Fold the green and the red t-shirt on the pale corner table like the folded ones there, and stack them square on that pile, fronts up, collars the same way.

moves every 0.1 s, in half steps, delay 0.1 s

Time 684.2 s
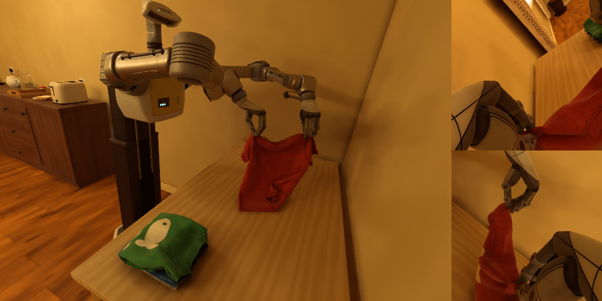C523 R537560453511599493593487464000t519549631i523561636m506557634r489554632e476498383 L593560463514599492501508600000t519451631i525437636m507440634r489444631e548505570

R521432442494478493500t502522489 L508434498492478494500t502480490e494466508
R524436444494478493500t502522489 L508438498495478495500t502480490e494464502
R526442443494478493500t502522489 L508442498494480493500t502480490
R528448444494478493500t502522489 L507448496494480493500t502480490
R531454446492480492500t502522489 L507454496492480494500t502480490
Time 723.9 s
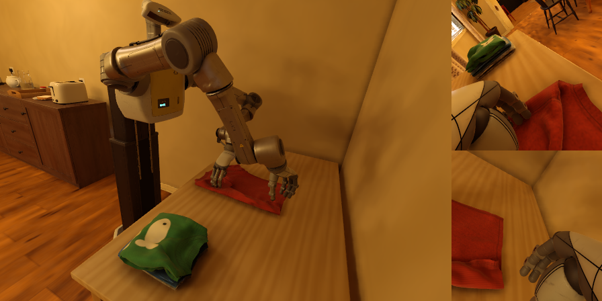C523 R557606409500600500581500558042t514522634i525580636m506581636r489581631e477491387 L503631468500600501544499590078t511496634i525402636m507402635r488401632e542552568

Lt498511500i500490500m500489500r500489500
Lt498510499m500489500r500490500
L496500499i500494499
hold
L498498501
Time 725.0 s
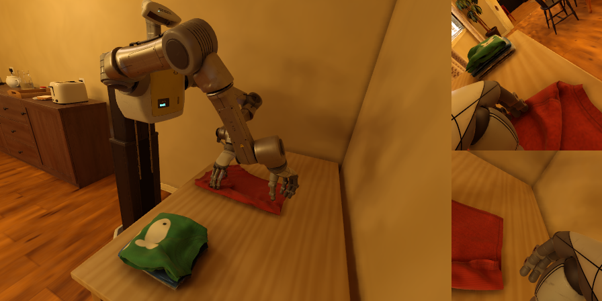C523 R557606410500600500581500558042t514522634i525580636m506581636r489581631e478492388 L502629468500600501544499590104t509509633i525389635m507389635r488389632e543550568

R511506539499496498500 L500462508t500491502i500506501m500502500r500505500
R514506542 L502470508t500502500i500500499m500501500r500500499
R514506544500498500500 L503478510t500499500i500503500m500504500r500501500
R516506543500498500500 L507486517500498500500t500499499i500503499m500505500r500503500
R517508547 L511494526t501495500i500505500r500505500
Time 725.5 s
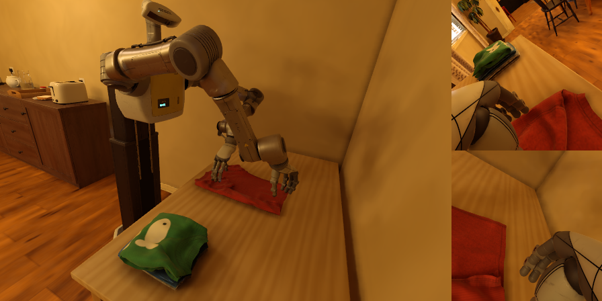C523 R561608420500600500580500560043t514521634i525580636m506580636r489581631e483495392 L503621470500600501544499590097t509506634i525393635m507392635r488392631e544545571

R521508552500498500500 L517498539498496501500t501497500i500505500m500505500r500504500
R524510558500498500500 L523498552498496501500t501496500i500505500m500505500r500504500
R531510566 L528498565498496501500i500505500m500505500r500505500
R533512574499498498500 L532498572500496500500t501495500i500505500m500506500r500506500
R536514577 L536498577500496500500t501494500i500505500m500505500
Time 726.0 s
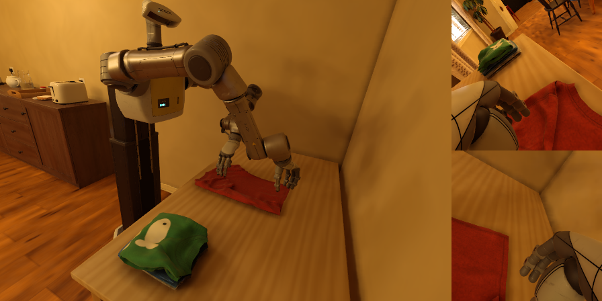C523 R569611435500600500579500562043t514521634i525580636m506581636r489581631e490500404 L510621483500600500541500591082t510499634i525402635m507400635r488399631e541538586

R537516581 L536498579500496500500t501491500i500505500m500506500r500506500
R537516581 L536498577498496501500t502490500i500505500m500505500
R535514575499498498500e530536587 L535498573498496501500t502491500i500505500m500506500r500506500
R534514570e522544573 L531500568501494502500t501492500i500505500m500505500r500507500
R529516560e514548558 L529500559t501497500i500506500m500506500
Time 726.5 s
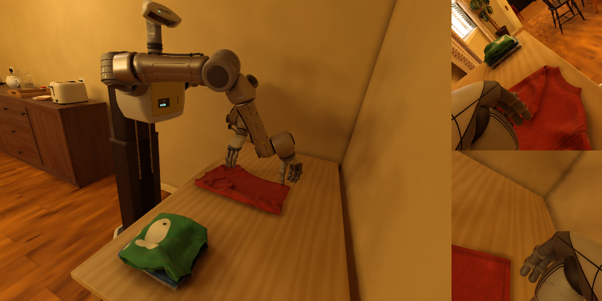C523 R580616455500600499578501563043t514521634i525580636m506581636r489581631e498507424 L520620502500600498537502593061t512487634i525410635m506408635r489408631e535525602

R522518548502498499500e511552547 L521498546500496500500t500497500i500505500m500508500r500507500
R516518537e507554533 L515498533500496500500t500497500i500505500m500505500r500505500
R512516528e503552518 L508502523i500505500m500505500r500505500
R507518519e501550510 L504506515t501497500i500505500m500505500r500505500
R504518513e498544507 L501510510500500500500t501496500i500504500r500504500
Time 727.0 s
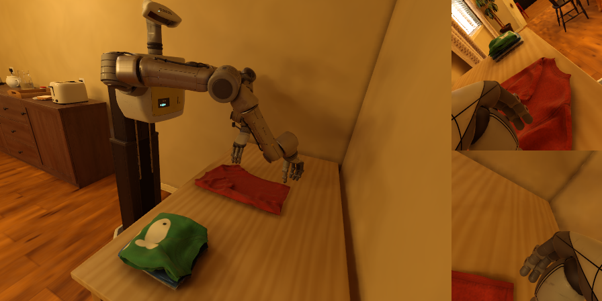C523 R585621466500600499577501564043t514521634i525580636m506581636r489581631e499518431 L525621513499600498534503594048t513482634i525418635m506417635r489417631e533518606

R501520512e499544511 L500514508i500503500m500503500r500503500
R501520510e499546511 L500520508t500494499i500504499m500502499r500502500
R500520508e496546509 L500522506t501486498i499509499m500505499
R499520504e496544507 L499522504t500499500i500501500m500501500r500501500
R497518503e496540507 L498520501t500496500i500502500m500502500
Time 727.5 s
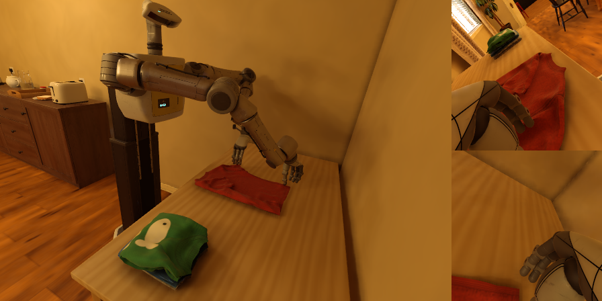C523 R587626469500600500577500564043t514521634i525580636m506581636r489581631e499527433 L526626515499600497534503594031t515471633i524426635m506423635r489421631e533520606

R496516501e496538507 L498518501t499506501i501495501m500498501
R498514499e494534508 L498516499
R496516499e494534508 L496516499
R496514499e493532506 L496514499
R496512499e493532506 L496514499
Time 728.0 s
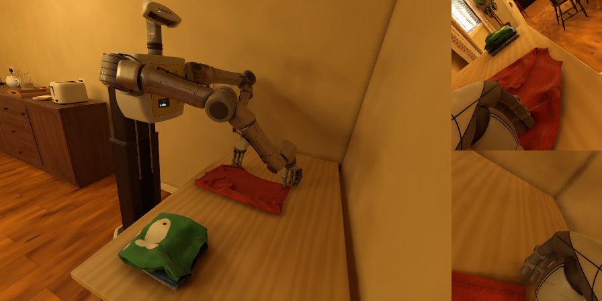C523 R587631469500600500577500564043t514521634i525580636m506581636r489581631e498534433 L526631515499600498534503594038t514476634i525422636m506422636r489421631e534524605

R495510497e493530506 L495512497
R495504497e495522505
L496502499
R494502500
hold
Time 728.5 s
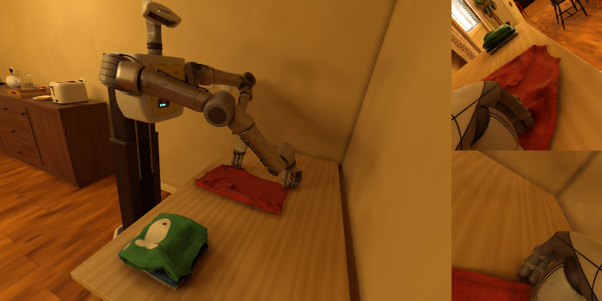C523 R587633469500600500577500564043t514521634i525580636m506581636r489581631e497537433 L526633515499600498534503594038t514476634i525422636m506422636r489421631e534526605

Rt500502500i500498500m500498500r500498500 Lt500498500i500502500m500502500r500502500
R491502498t500505499i500497499m500498499r500495500 Lt500493499i499504499m500502499r500506500
R491502496501500498500t500502500i500498500m500498500r500499500 Lt501485497i499509498m500505498r500507500
R489502497r500497500e496512485 Lt502476494i499513497m500507498
R489502497501500498500t501510498i499495499m500497499r500496500 Lt502473491i499515496m500509498r500503500
R488502495t502522494i499487497m500493498r500495500 L497500497t501480492i499512496m500508498r500503500
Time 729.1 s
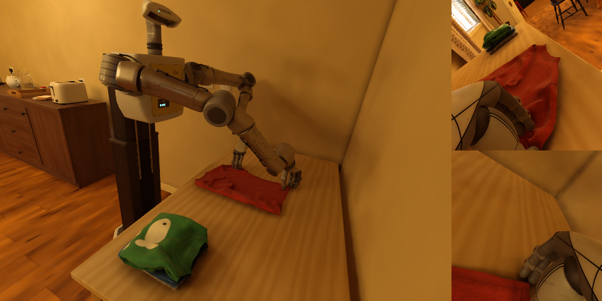C523 R587633469501600500577500564037t514524634i525578635m506578635r489577631e497536430 L526633515499600498534503594012t517459630i524433633m506428634r489428631e534526605

R489502497503500497500t503530490i498482495m500490497r500496500 Lt500488495i499509497m500507498r500504500
R491500496t502524492m500492498r500497500 Lt499490496i499509497m500505499r500505500
R491496496503500497500t500514496i499491498m500493499r500496500 Lt500490496i499510498m500504500r500504500
R490496494t499509498i500492499m500495500r500495500 Lt500488496i499511497m500503500r500503500
R490498494t499510497i500490498m500495500r500495500 Lt500487495i499512497m500504500r500503500
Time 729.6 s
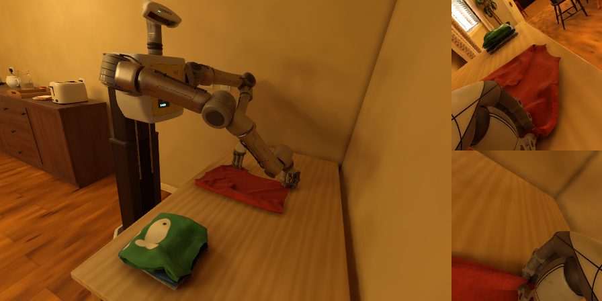C523 R585634468503600501577497564001t519549628i523564633m506567633r489571631e496536426 L526633515499600498534503594000t519452629i524436633m506436633r489434631e534526604

R490498494t500511496i499488497m500494499r500495500 Lt500486494i499513496m500505499r500503500
R490498494t500513495i499487496m500493499r500495500 Lt500485494i498514496m500506499r500504500
R490498494t500514494i498486495m500493498r500495500 Lt501484493i498515495
R492498494t500515494m499493498r500496500 Lt501483493m499506498r500503500
R492498494t501516493i498485494m499492497r500497500 L495500497t501482492i498516494m499507498r500503500
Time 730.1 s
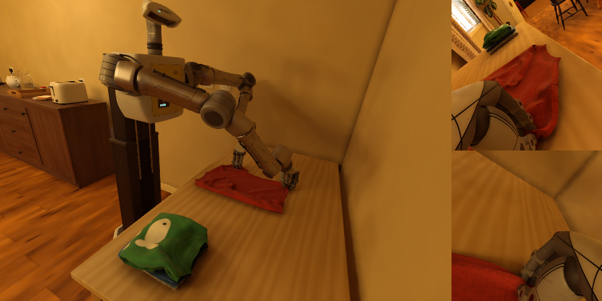C523 R584634467503600501577497564000t519549629i524564634m507564634r489563631e496535424 L526633515499600497534503594000t519451630i525437635m507438634r489439632e534526604

R493498496t501516493r500498500 Lt501482492
R493498498t501516492i498484494r500498500 Lt501482492i497517494r500502500
Rt501516492 L498500499t501482491m500506497
Rt501516492i498483494 Lt501482491r500501500
Rt501517492m500493497 Lt501481491i498518493m500506497r500501500
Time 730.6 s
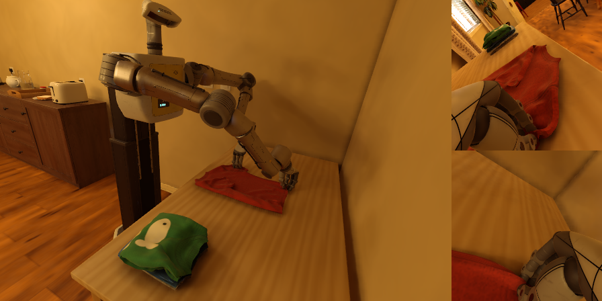C523 R583633466503600502577497564000t519549630i525563635m506562634r489559631e496535423 L526633515499600497534503594000t519451631i524437635m506440634r489442632e534526604

Rt501517492m500492497r500499500 Lt501481491
R495498497t501518492 Lt502480491
Rt501518492i497483493 Lt502480491r500501500
Rt501518492m500492497r500499500 Lt502480491
Rt501518491 Lt502480490m500507497
Rt501518491i498482493r500499500 Lt502480490i497519492
Rt501518491 Lt502480490
Rt501518491 Lt502480490r500501500
Rt501519491m500492497r500499500 Lt502480490
Rt501519491 Lt502480490
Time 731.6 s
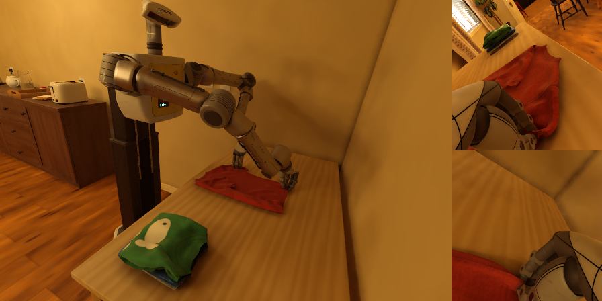C523 R583633466503600502577497564000t519549631i526563635m506561635r489557631e496535422 L526633515499600497534503594000t519451631i525437636m506440634r489444632e534526604

Rt501519491 Lt502480490
Rt501519491i496482493 Lt502480490
R496496499t501519491m500491496 L495494497501500498500t502480490
R498490499502500499500t501520491 L495482497505500496500t502480490
R497484497506500498500t502520490r500499500 L495472495507500496500t502480490
R496480493506500498500t502521490i498481492 L496466493507500496500t502480490
R495480491506500498500t502521490m499491496 L493468489507500496500t502480490
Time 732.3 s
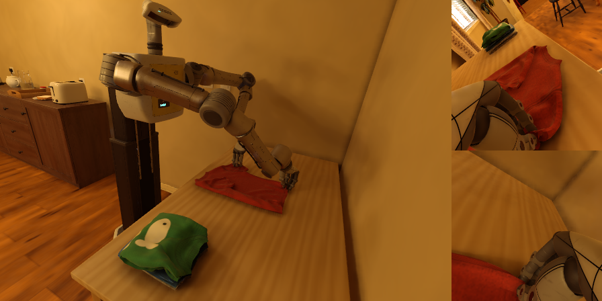C523 R583631466504600504577495564000t519549631i525562636m507561635r489556631e495533420 L526628514501600501534498594000t519451631i525437636m506440634r489444632e533525606

R494482493506500498500t502521490i497481492r500499500 L492470488509500495500t502480490
R494486493506500498500t502521490 L490474488510500497500t502480490
R494488493506500498500t502521490 L492474488507500496500t502480490
R493488491508500498500t502521490 L489474482509500495500t502480490e515490479
R491490490511500495500t502521490 L486476479513500494500t502480490e519496472
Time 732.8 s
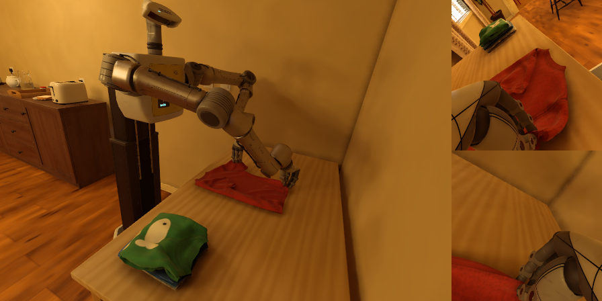C523 R582628464505599509577490563000t519549631i526562636m507561635r489555631e494533414 L525622511505599509534490593000t519451631i525437636m506440634r489444632e534523604

R490490488515500494500t502521490m499490496 L483476469515500494500t502480490e523504465
R489490484515500494500t502521490 L481476462515500494500t502480490e527508455
R491490482515500494500t502521489r500499500 L476478457515500494500t502480490e531510446
R489492482514500492500t502521489i495481492 L475480453512500492500t502480490e532512435
R489494482514500492500t502521489 L474484451512500492500t502480490e531518431
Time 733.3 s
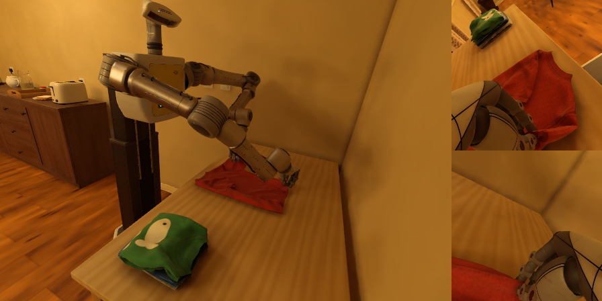C523 R581626461511597521576478561000t519549631i526562636m506560635r489555631e488540404 L520616503510597521533476591000t519451631i525437636m506440634r489444632e541525592

R488494480515500494500t502521489 L474488451515500494500t502480490e531518425
R489496482515498494500t502521490i498480492 L477494454515500494500t502480490e529512417
R489498482515500494500t502522490 L478498458514500492500t502480490e526510420
R489500484512500492500t502522489 L478500458514500492500t502479490e521514419
R489502484512500492500t502522489 L478502458514500492500t502479490e519512418
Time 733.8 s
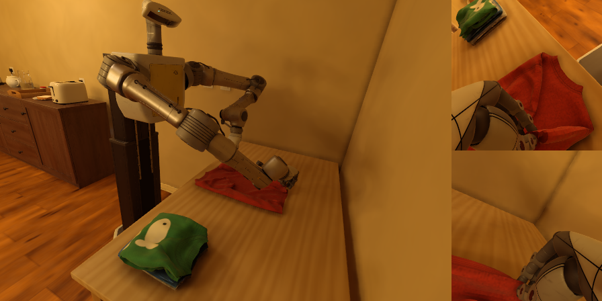C523 R579625457517593533574466558000t519549632i524562636m506559636r489554631e481548397 L515615492517593534531463588000t519451631i525437636m506440634r489444632e547529572

R489502484513500494500t502522488i498479491m500490495r500499500 L478504458515500494500t502479490e514514415
R489502482513500494500t502522489 L479506460515502494500t502479490m500507497e511512418
R489504484513500494500t502522489 L479508462513502494500t502479490e506508417
R489504484513500494500t502522489i494481492 L480508464512500492500t502479490
R490504486511500495500t502523489 L480510466512500492500t502479490m500508497
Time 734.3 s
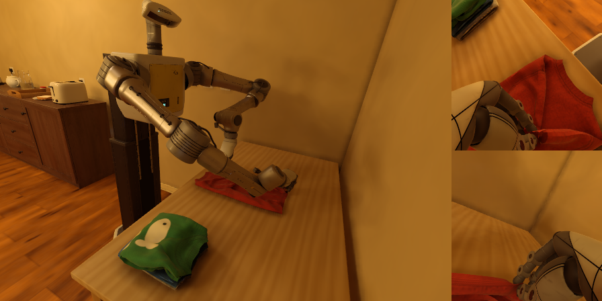C523 R577626454521588543572456554000t519549632i529560636m506559636r489553631e475556394 L510617482522587545529450582000t519451631i525437636m506440634r489444632e550531551

R492504488509500495500t502523489 L483510467512500492500t502479489i497520492
R493504489509500495500t502523488 L483512469513500494500t502479489
R491506490509500495500t502523488 L484516471511500495500t502479489
R491508490509500495500t502523488 L484518473511500495500t502478489r500501500
R493508491509500495500t502523488 L487520475511500493500t502478489
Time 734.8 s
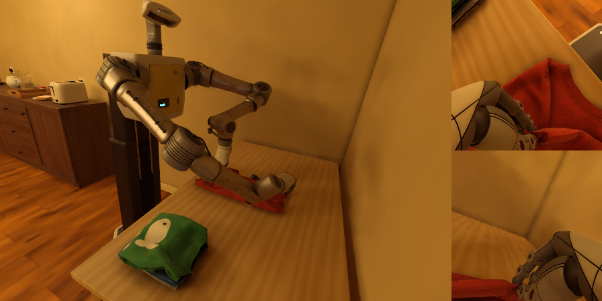C523 R576628451525583550570449550000t519549632i530559636m506559636r489553631e471562393 L506621475526580554526440576000t518451632i524437636m506441635r489444632e548534534

R495504495507500496500t502523488 L488516480509500495500t502478489
R495502497t502523488 Lt502478489
Rt502523488 Lt502478489
Rt502523488 Lt502478489
Rt502523488 Lt502478489
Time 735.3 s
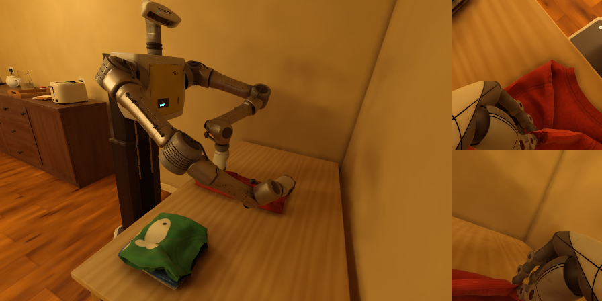C523 R575629450526581552569446549000t519549632i530559636m506559636r489553631e470564394 L505623472528577557524436573000t518451632i524437636m506441635r489445632e546536528

Rt502523488 Lt502478489
Rt502523488 L498500501t502478489
R498496501t502523488 Lt502478489
Rt502523488 Lt502478489
Rt502523488 Lt502478489
Rt502523488 Lt502478489
Rt502523488 Lt502478489
Rt502523488 Lt502478489
R498500501t502523488 L497504497t502478489
R499502502t502523488 L493510491t502478489
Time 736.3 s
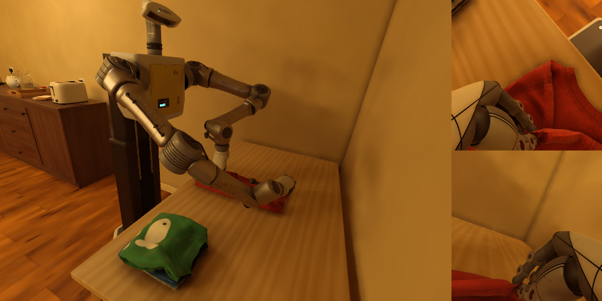C523 R575628450526581552569446549000t519549632i530559636m506559636r489553631e470564394 L505623472528577557524437573000t518451632i524437636m506441635r489445632e546536528

R499504502t502523488 L492512488t502478489
R498502501t502523488 L492510488t502478489
R496500499t502523488 L492508488t502478489
R496500501t502523489 L493506489t502478489
R496498499496500501500t501515493i493487494m500493496r500502500 L493502489492500502500t501485493i498515494m500505497r500498500
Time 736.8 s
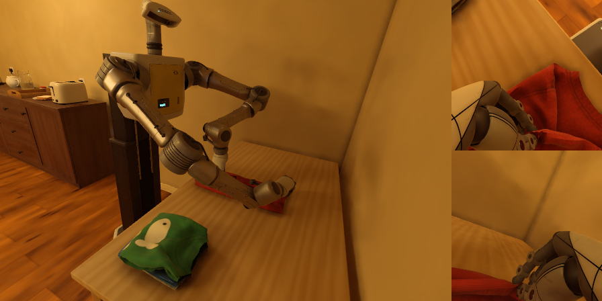C523 R575629450526581552569446549000t519549632i530559636m506559636r489553631e470565395 L504626469528577558525436573000t518451632i524437636m506441635r489445632e544539524

R495496497492500502500t499502499i494493497m500497498r500505500 L493498491487500506500t499499499i499507497m500501499r500495500
R493494496491500505500t498489502i496502499m500504499r500509500 L494498493483500507500t498512502i500498499m500494500r500491499
R490496494491500505500t498491503i497500500m500501500r500506500 L494498493483500507500t498510503i500501500m500497501r500494500
R489496491491500505500t498488502i497504500m501504500r500507500 L493498491484500509500t497514503i501496500m500493501r500493500
R489494489491500505500t499494501i499503500r500503500 L493498489484500509500t499506502m500497501
